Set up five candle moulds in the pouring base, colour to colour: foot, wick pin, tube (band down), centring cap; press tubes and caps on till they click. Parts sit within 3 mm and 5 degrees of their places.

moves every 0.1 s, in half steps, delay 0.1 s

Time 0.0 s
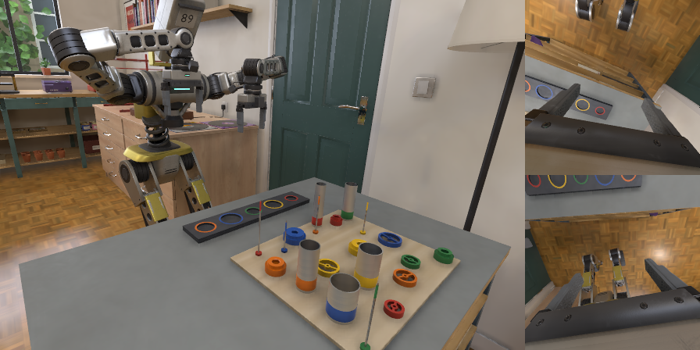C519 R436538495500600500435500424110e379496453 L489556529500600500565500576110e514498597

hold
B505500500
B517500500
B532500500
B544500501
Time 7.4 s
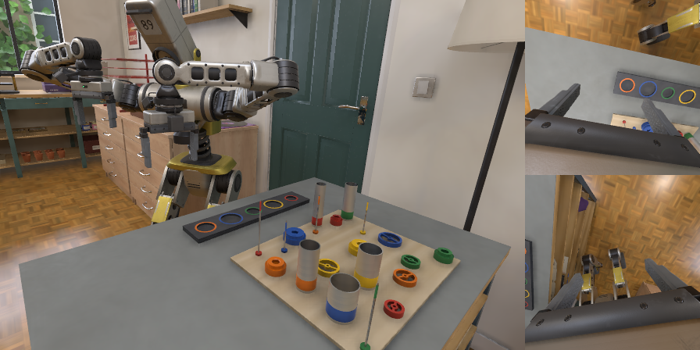C519 R371548484500600500405500531110e309506520 L443561434500600500574500567110e511508458

L525504483500464500500
L527502484500462500500e517498510
L527502484500462500500e515496511
L525504483500464500500
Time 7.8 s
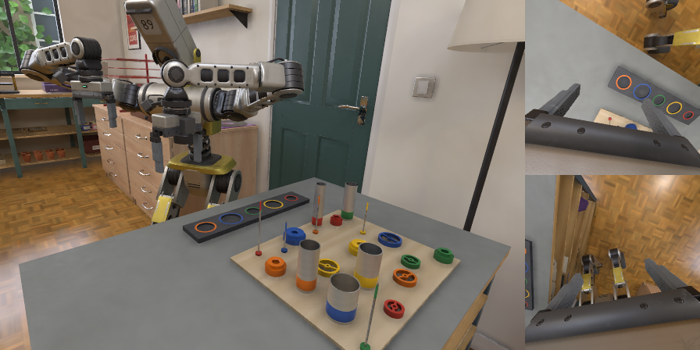C519 R371548484500600500405500531110e309506520 L449562430500600501551500586110e514508460

L525504483500464500500
L525502483500464500500
L526502481498462499500
L526504481498462499500
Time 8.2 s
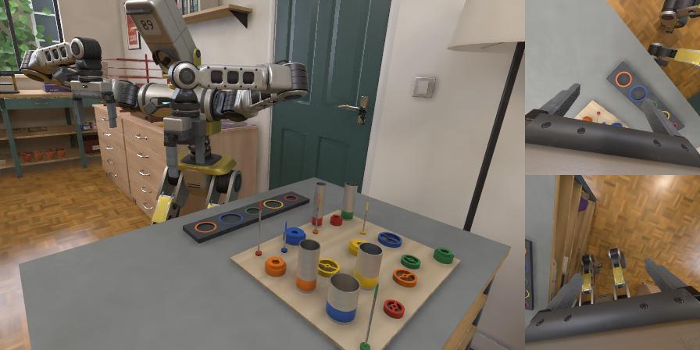C519 R371548484500600500405500531110e309506520 L454563426500600500525500597110e517509461

L527504484500464500500
L527504484500464500500
L525504483500462500500
L525502483500462500500
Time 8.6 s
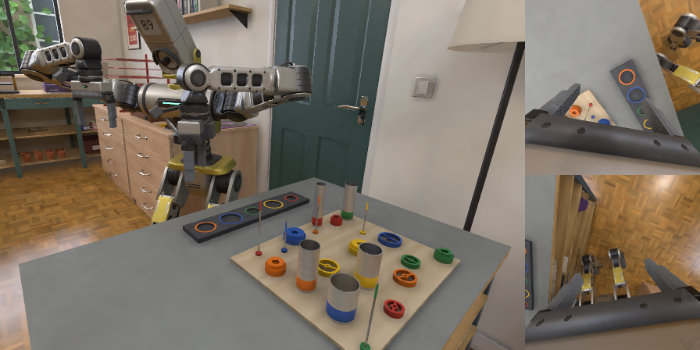C519 R371548484500600500405500531110e309506520 L460564422500600500496500600110e520511463

L525502483500464500500
L525504483500464500500e507494508
L527504484500464500500e507494508
L527502484500462500500e508502506
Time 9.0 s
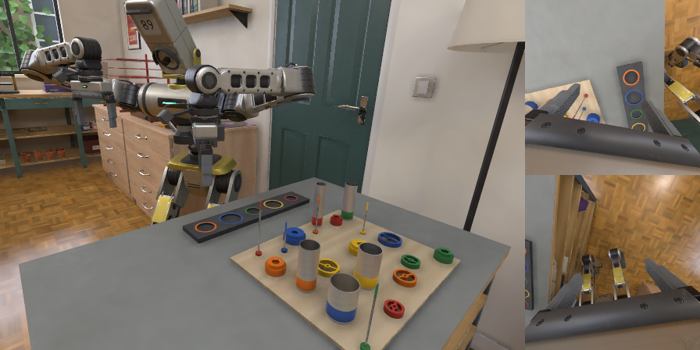C519 R371548484500600500405500531110e309506520 L466564419500600500468500595110e522511464

L525504483500462500500
L525504483500464500500
L525502483500464500500
L527502484501464498500
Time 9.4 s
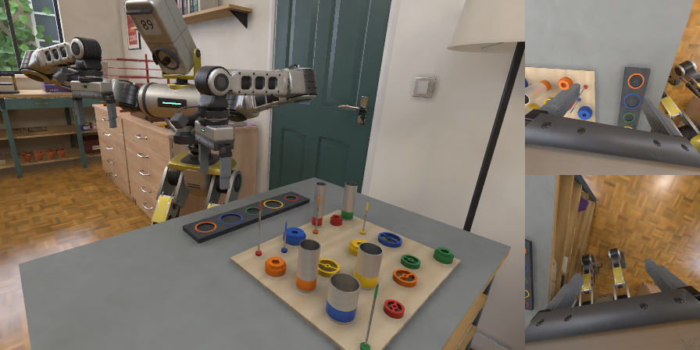C519 R371548484500600500405500531110e309506520 L472565415499600500443500582110e524512465

L527504484501462498500
L525504483500462500500
L525504483500464500500
L525504483500464500500
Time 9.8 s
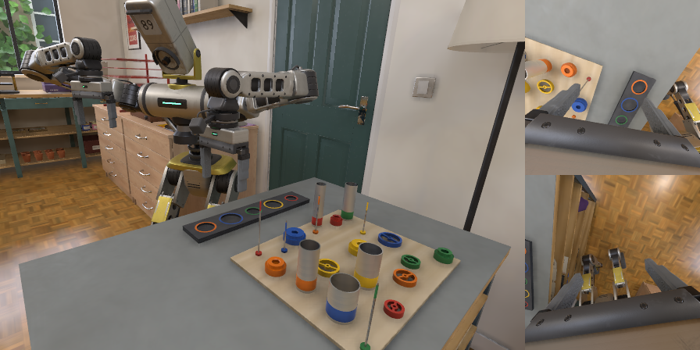C519 R371548484500600500405500531110e309506520 L478566411500600501421500562110e525513466

L526502481500464500500
L526502481498462499500
L525502483498462499500
L525504483500464500500
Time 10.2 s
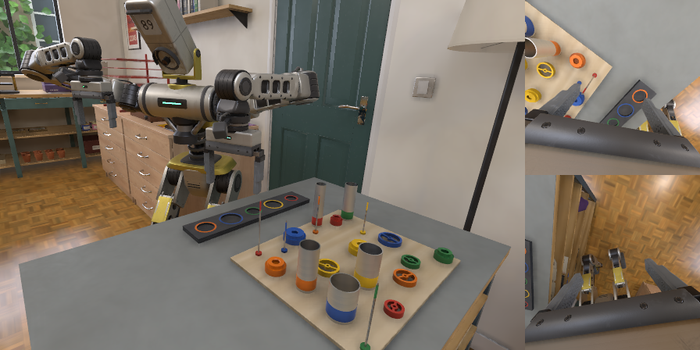C519 R371548484500600500405500531110e309506520 L484566407500600500407500537110e526514466

L527504484500464500500e500498500
L527504484500462500500e498494499
L525502483500462500500
L525502483500464500500
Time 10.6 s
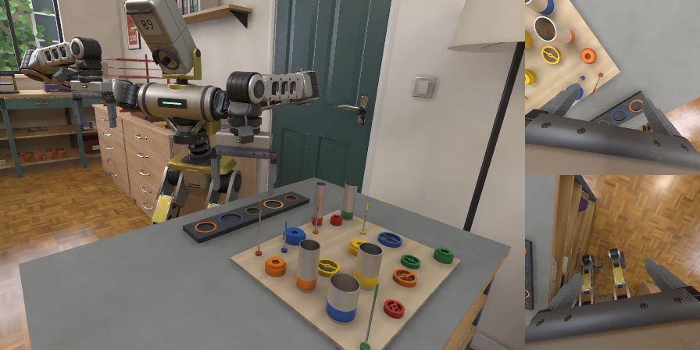C519 R371548484500600500405500531110e309506520 L489567404500600500400500508110e526513466

L525504483500464500500
L527504484500464500500
L525504483500464500500
L525504483500462500500
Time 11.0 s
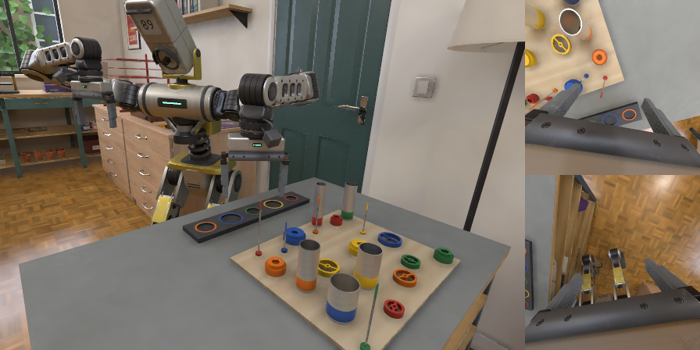C519 R371548484500600500405500531110e309506520 L495568400499600500402499480110e525514466

L525506483498462499500
L527510484499464497500
L527512484500464500500
L526514481500462500500
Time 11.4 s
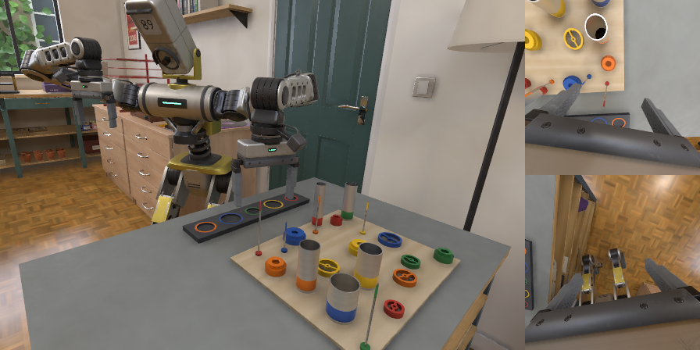C519 R371548484500600500405500531110e309506520 L501570396500600500412500453110e525515465

L524516482500464500500
L513512491500480500500
L505504498
hold
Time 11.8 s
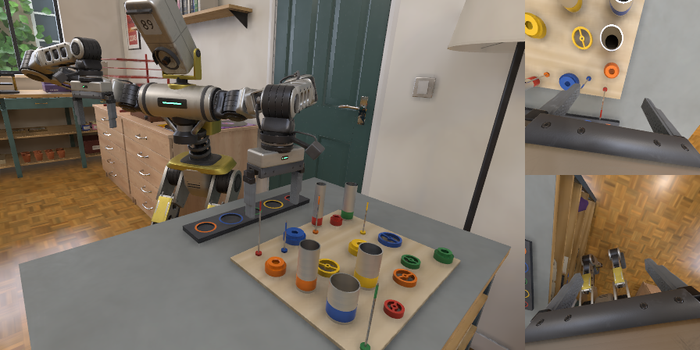C519 R371548484500600500405500531110e309506520 L505572394500600500421500439110e524516464

L500500500
L501502498500498500500
L507512494500488500500
L516524490500478500500
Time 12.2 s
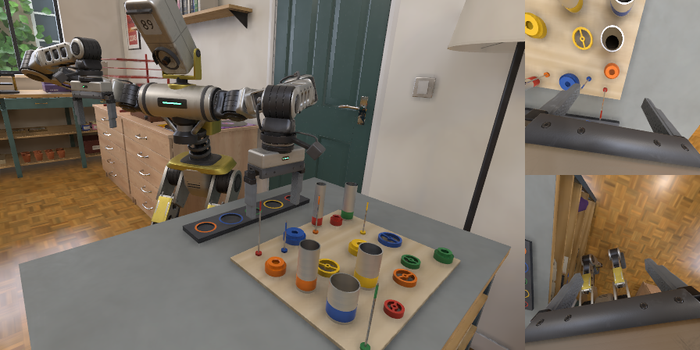C519 R371548484500600500405500531110e309506520 L505573394500600500423500436110e524516464

L516530490500476500500
L512532492500480500500
L510534493500488500500
L506536496500492500500
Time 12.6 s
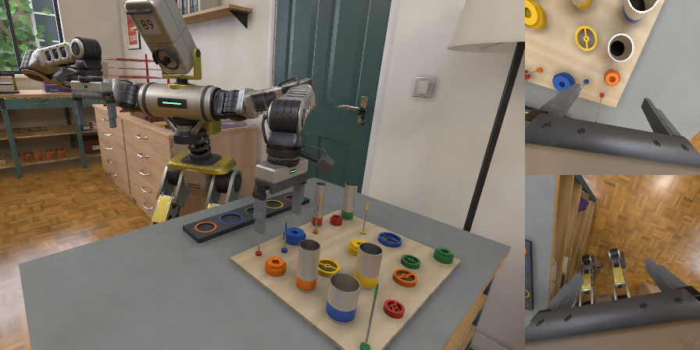C519 R371548484500600500405500531110e309506520 L508580392500600500433500425110e523519462

L503520497
L503500499
L500488500
L500486500
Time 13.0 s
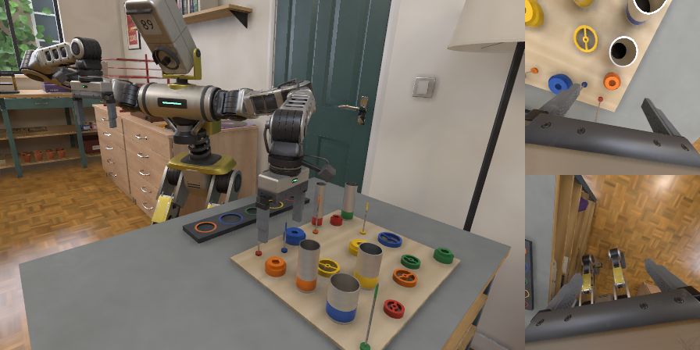C519 R371548484500600500405500531110e309506520 L509582391500600500435500424110e523520462

L500490500
hold
hold
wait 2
L500494500500500500460
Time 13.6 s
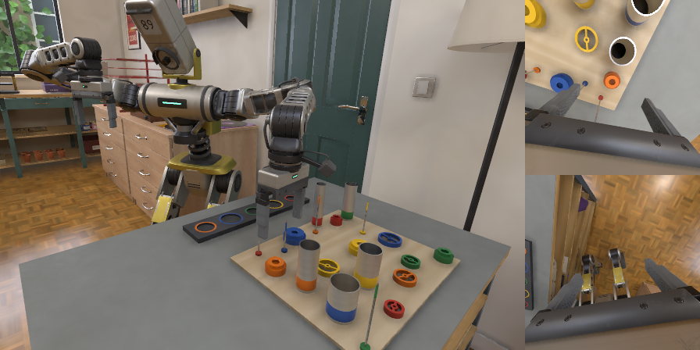C519 R371548484500600500405500531110e309506520 L509581391500600500435500424110e523519462

L499490502500502500460
L497498503500506500460
L497510503500510500483
L496528505500514500500
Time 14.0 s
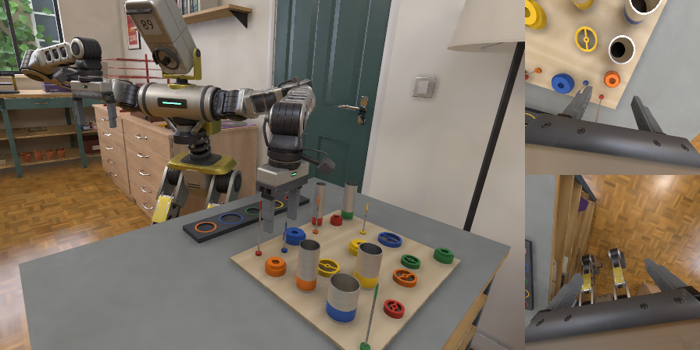C519 R371548484500600500405500531110e309506520 L508581392500600500431500427063e523519462

L496544505500518500500
L496558505500516500500
L495564502500512500500
L497556501
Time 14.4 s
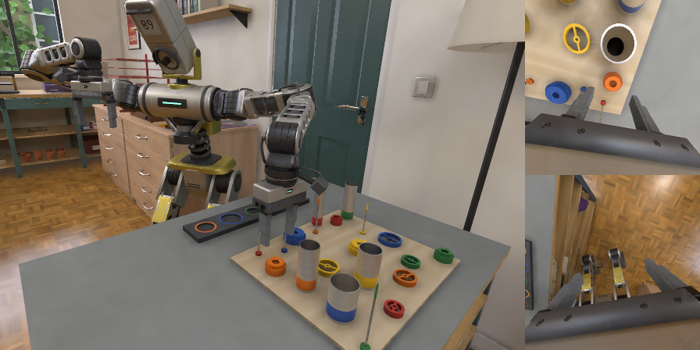C519 R371548484500600500405500531110e309506520 L507593393500600500423500436063e523524462

L499544502500502500500
L500528500
L500514500
L500506500
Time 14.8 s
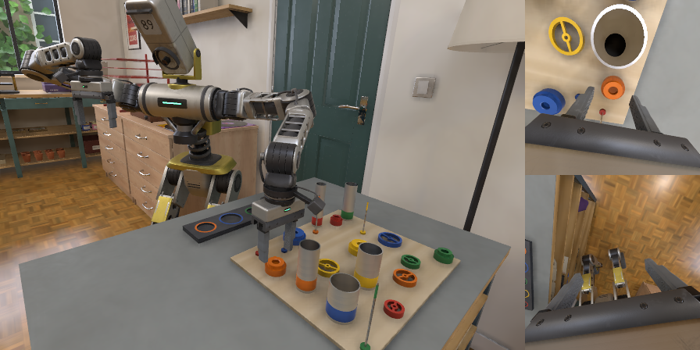C519 R371548484500600500405500531110e309506520 L507599393500600500423500436063e523526461

L500502500
hold
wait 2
L500508500
L501516498
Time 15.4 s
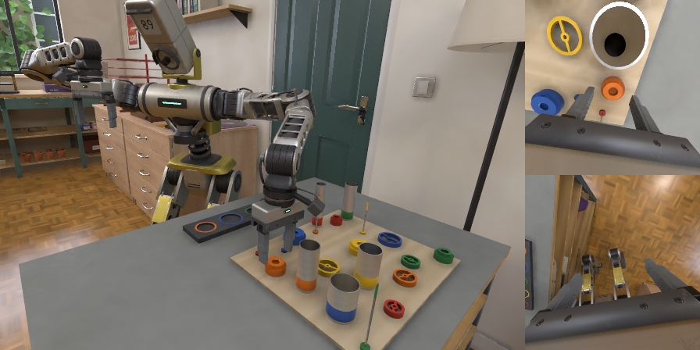C519 R371548484500600500405500531110e309506520 L507600393500600500423500436063e523527461

L501528498
L500534500
L500528500
L500516500
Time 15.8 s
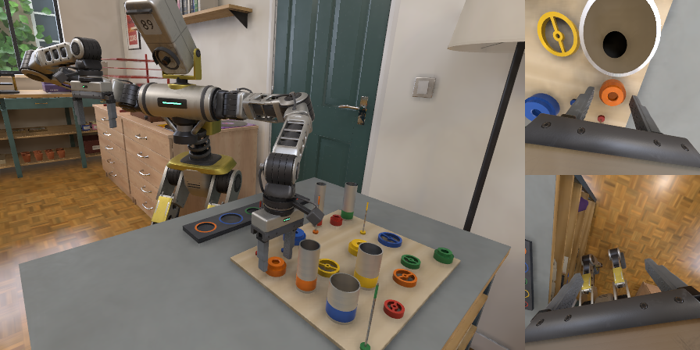C519 R371548484500600500405500531110e309506520 L507606393500600500423500436063e521529460

L500506500
L500502500
L500500500500500500460
L500500500500500500460
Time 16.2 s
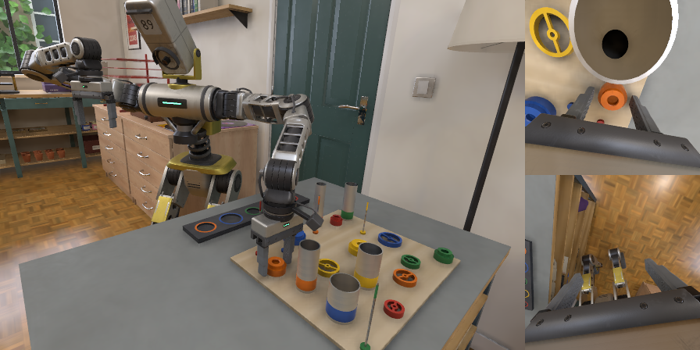C519 R371548484500600500405500531110e309506520 L507607393500600500423500436063e521529460

L500500500500500500460
L500500500500500500490
L500500500500500500490
L500500500500500500490
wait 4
L500490500
L500478500
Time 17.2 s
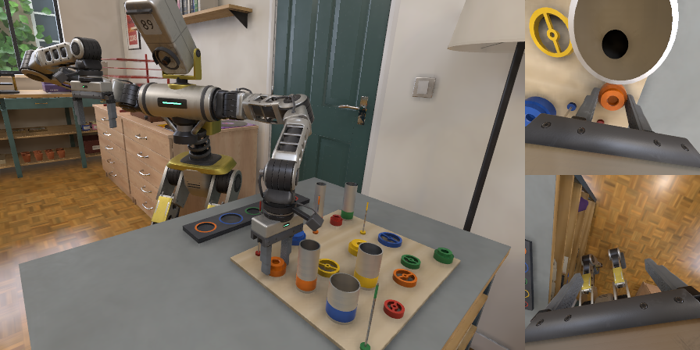C519 R371548484500600500405500531110e309506520 L507607393500600500423500436046e521529460

L500456500
L500436500
L500418500
L500408500
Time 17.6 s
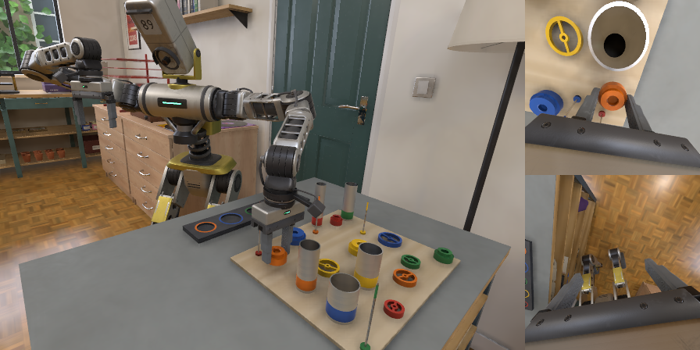C519 R371548484500600500405500531110e309506520 L507596393500600500423500436046e523525462

L498414504
L495428506500502500500
L491440509500504500500
L488448512500504500500
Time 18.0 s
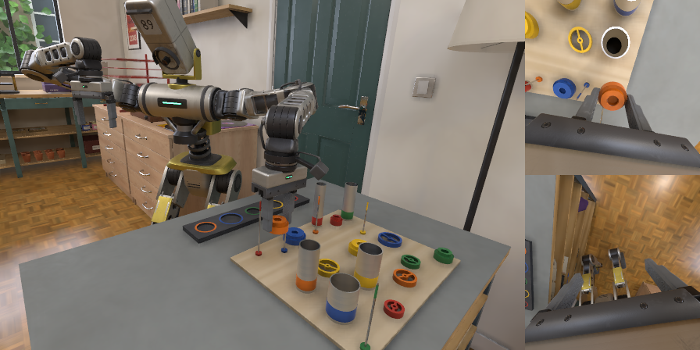C519 R371548484500600500405500531110e309506520 L506578393500600500422500437046e525519464

L481456518500506500500e505478509
L476464524500508500500
L471472529500510500500
L467480533502510501500
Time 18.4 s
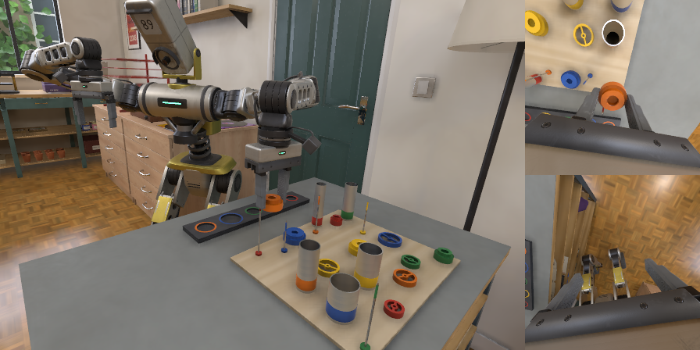C519 R371548484500600500405500531110e309506520 L502569398500600499419499441046e527516467

L464488536502512501500
L457496540500514500500
L455504545500514500500
L452510546502514501500
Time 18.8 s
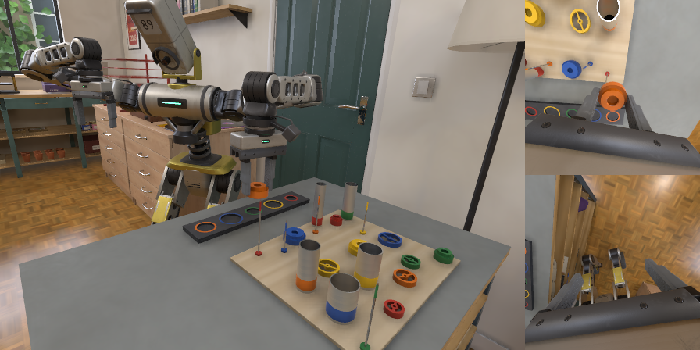C519 R371548484500600500405500531110e309506520 L493567406500600499414500449046e530516470

L449518549502516501500
L447524553500518500500
L446528554500518500500e503500503
L446532554502518501500
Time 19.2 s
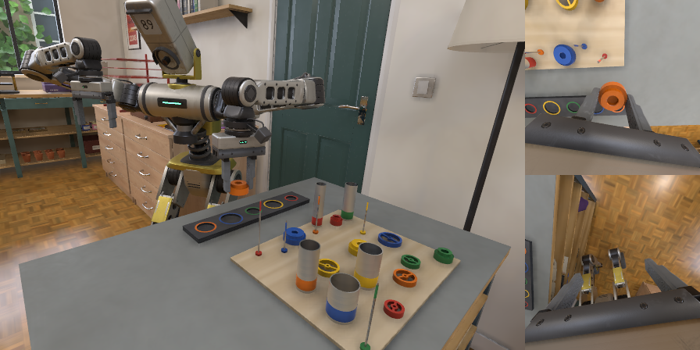C519 R371548484500600500405500531110e309506520 L482571418500600499408500461046e531517471

L448536551502518501500
L451540548500516500500
L456542543500514500500
L460544539502512501500
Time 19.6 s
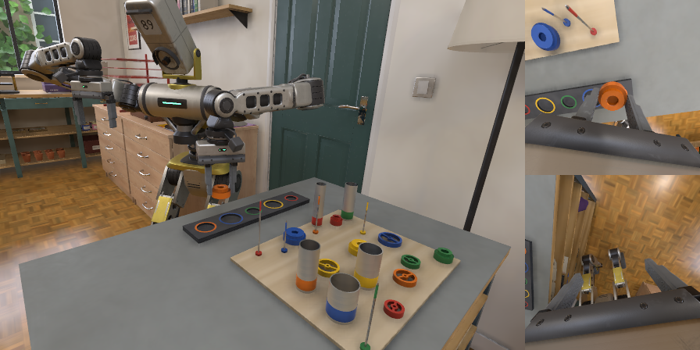C519 R371548484500600500405500531110e309506520 L471580429500600500404500473046e530518469

L467546533501510503500
L471548529499510502500
L477552522500508500500e485504484
L481556518500506500500e483504484
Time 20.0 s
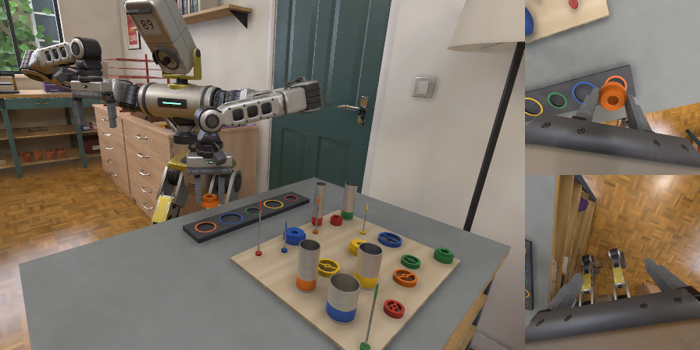C519 R371548484500600500405500531110e309506520 L463590436500600500402500481046e527519466

L488554512500504500500
L494548508500502500500
L497534503
L498520499
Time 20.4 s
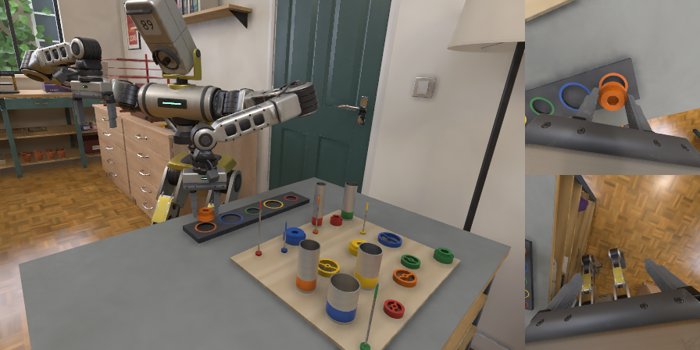C519 R371548484500600500405500531110e309506520 L461602438500600500401500483046e524522463

L500508500
L500502500
hold
hold
hold
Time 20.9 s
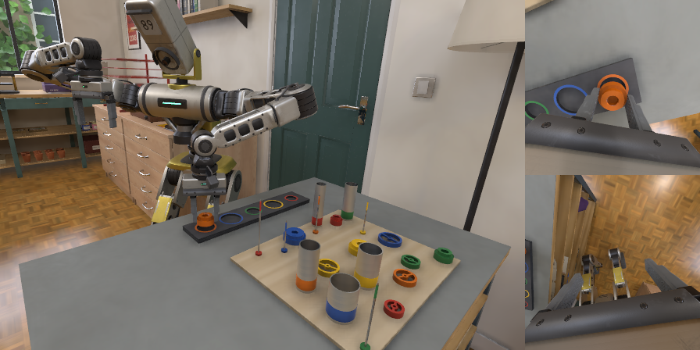C519 R371548484500600500405500531110e309506520 L461603438500600500401500483046e524522462

L502504496
L503510495
L502514496e503516499
L500516500e503520499
L502516501
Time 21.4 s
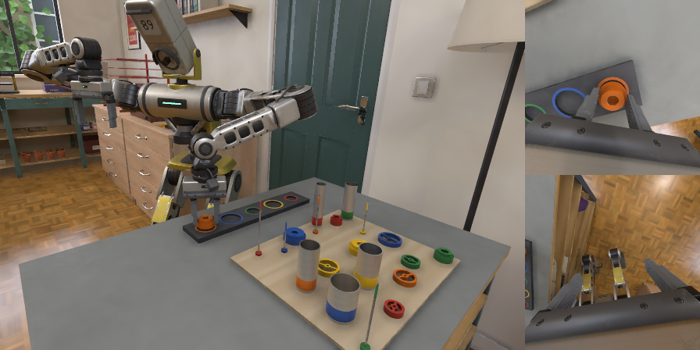C519 R371548484500600500405500531110e309506520 L461606437500600500401500483046e524525462

L500514500
L500508500
hold
hold
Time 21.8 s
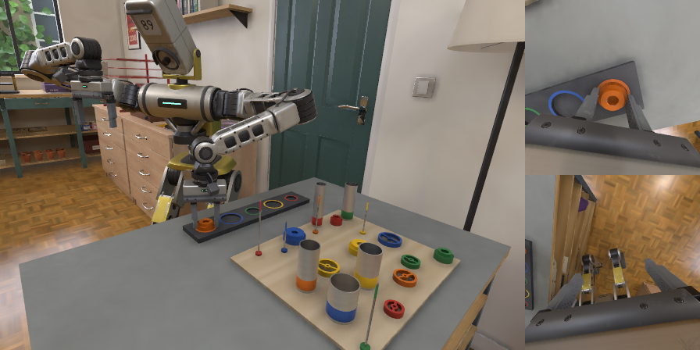C519 R371548485500600500405500531110e309506520 L461608437500600500401500483046e524526462

hold
L500502500500500500518
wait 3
L500500500
L500490500
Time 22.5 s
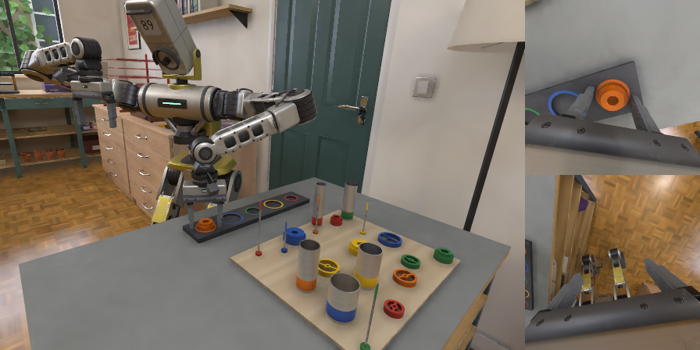C519 R371548484500600500405500531110e309506520 L461608437500600500401500483064e524526462

L502478501
L504464500
L511454501
L526454501498502499500
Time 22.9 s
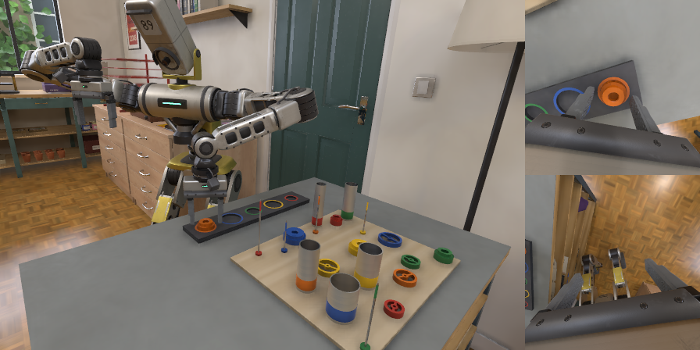C519 R371548484500600500405500531110e309506520 L462602437500600500401500483064e526524464

L543460498498504499500
L563464498497506501500
L582466498496506500482
L597468496495506497500
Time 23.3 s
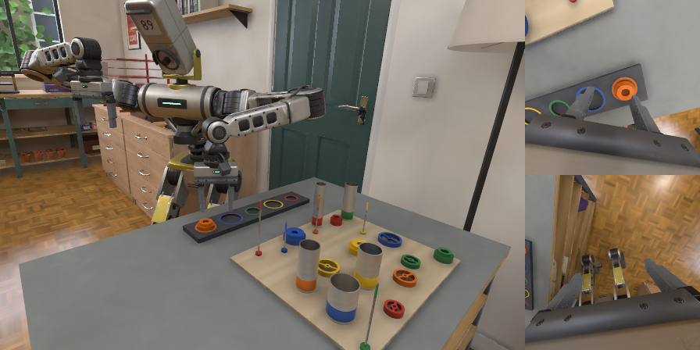C519 R371548484500600500405500531110e309506520 L473593437500600498401499487064e537526476

L603468497495506497500
L605466498494506499500
L605466498496506500500
L605468496496508498500
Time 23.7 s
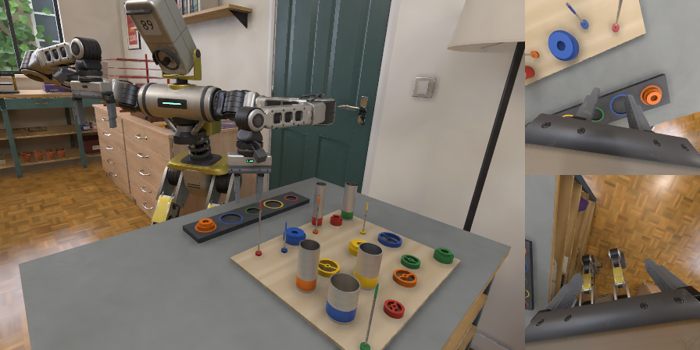C519 R371548484500600500405500531110e309506520 L496585437500600493400499491046e547534495

L605468496495508497500
L605466496495506497500e510536551
L604466495495506497500
L595472495494506499500
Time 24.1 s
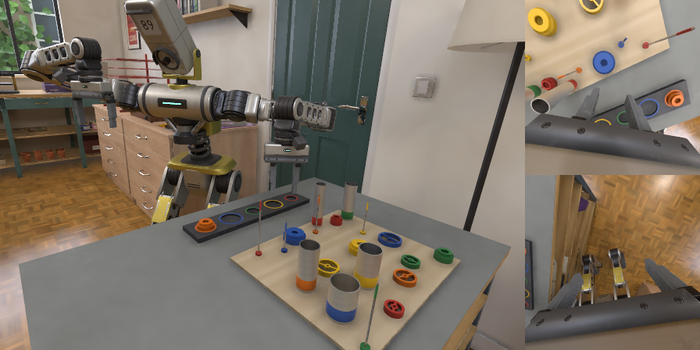C519 R371548484500600500405500531110e309506520 L519578436500599489400499496046e549542506

L583478496496506498500
L563492498498504499500
L543506498498502499500
L523512497498502499500
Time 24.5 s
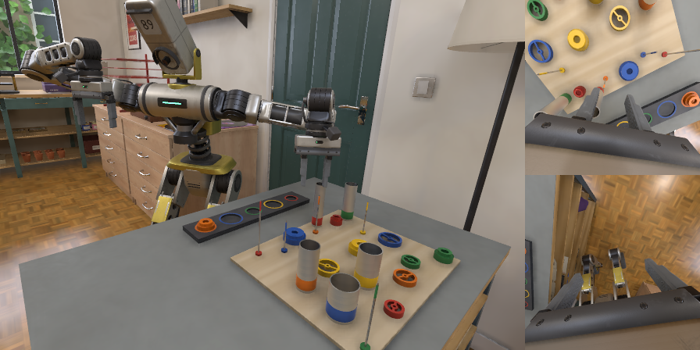C519 R371548484500600500405500531110e309506520 L536574436499599487400499500046e550543510

L507514499
L500510500
hold
L500500500
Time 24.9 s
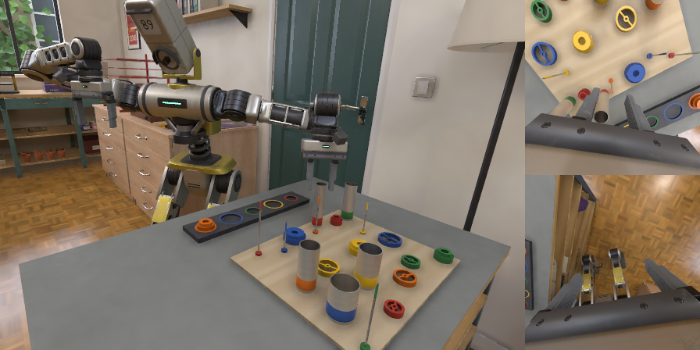C519 R371548484500600500405500531110e309506520 L538577436499599486400499501046e550544511

Le499506497
hold
hold
hold
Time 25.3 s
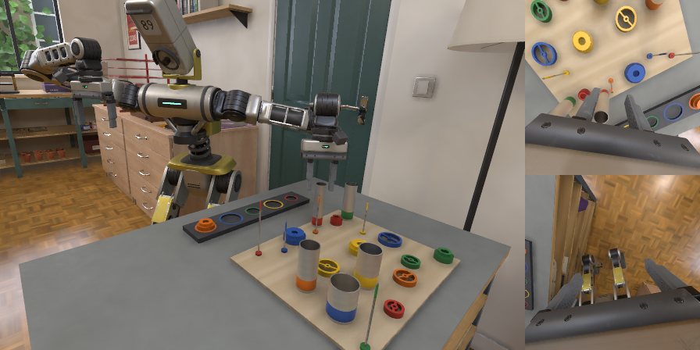C519 R371548484500600500405500531110e309506520 L538577436499599486400499501046e550544511

L501510498500500500476
L501520498
L501532498
L500538500
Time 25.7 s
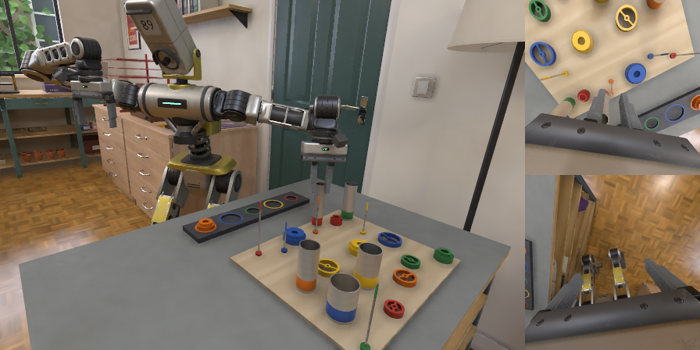C519 R371548484500600500405500531110e309506520 L538580435499599486400499501022e550545512

L500530500
L500518500
hold
hold
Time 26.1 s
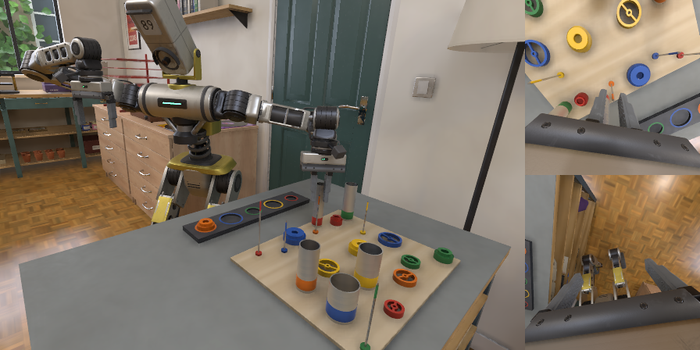C519 R371548484500600500405500531110e309506520 L538585435499599486400500501022e550545513

L500500500500500500478
hold
hold
hold
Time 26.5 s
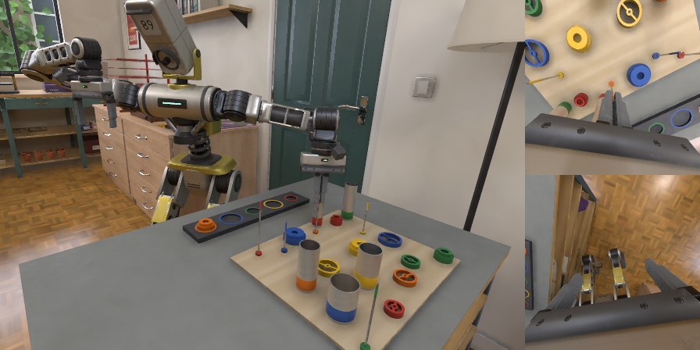C519 R371548484500600500405500531110e309506520 L538585435499599486400500501002e550545513

hold
hold
L500492500
L497480501
L493468501500502500500e499502493
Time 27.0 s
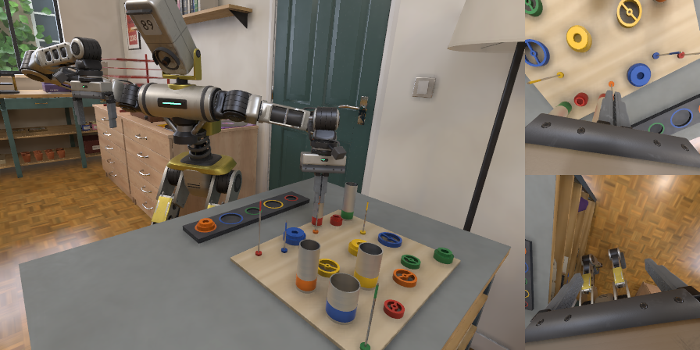C519 R371548484500600500405500531110e309506520 L538584435499599486400500501002e550545512

L487460500500504500500e499500488
L473464501500508500500e499496484
L456472500500512500500
L438480500500518500500
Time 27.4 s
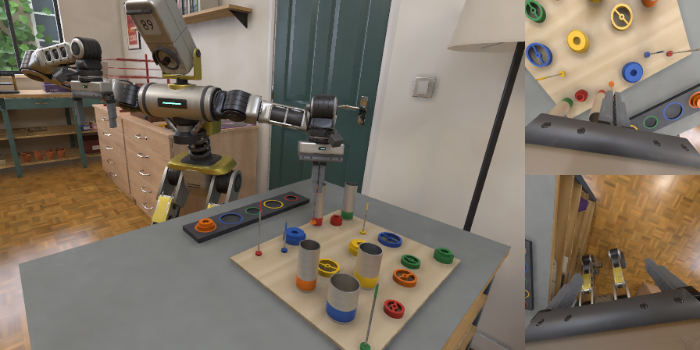C519 R371548484500600500405500531110e309506520 L533577435499599486400500506002e550544510

L421488503500524500500
L405492505500528500500
L397492503500530500500
L393492503500532500500
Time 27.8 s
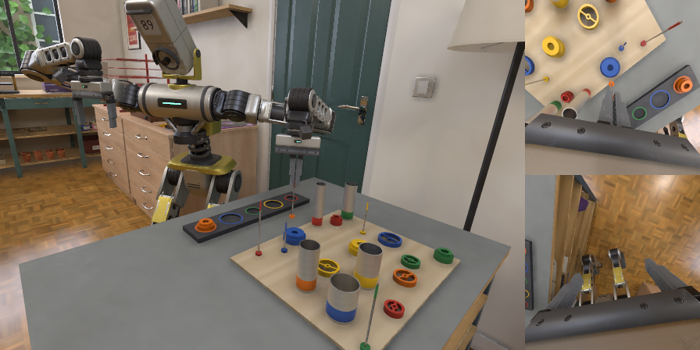C519 R371548484500600500405500531110e309506520 L515574436497599486403500524002e549539503

L392492505499532502500
L393490503501530503500
L395492504502530501500
L399494504500530500500
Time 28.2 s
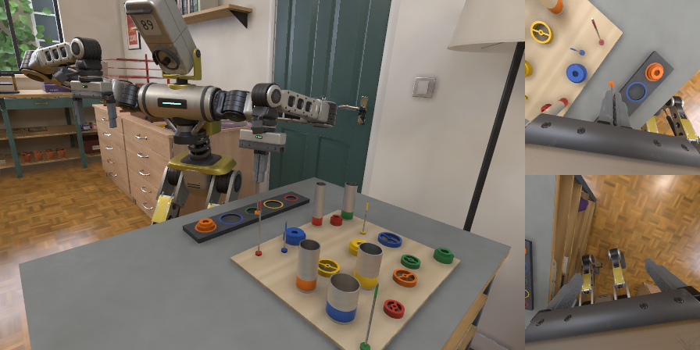C519 R371548484500600500405500531110e309506520 L491572437494599488412500547002e545531490

L408496504499528502500e467456443
L426502503499522502500
L446508502499516502500
L469514501
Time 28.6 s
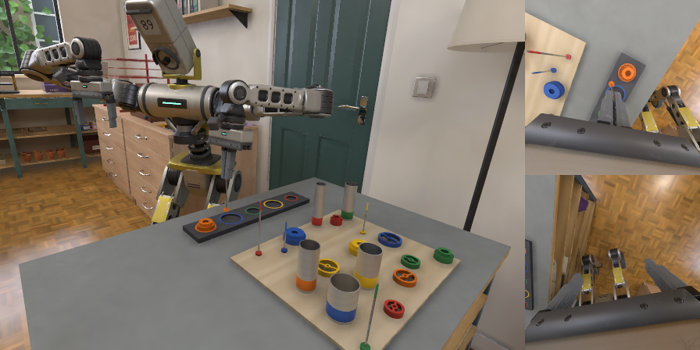C519 R371548484500600500405500531110e309506520 L472572438492599489422500563002e539523479

L487512500500504500500
L496508500
L500504500
hold
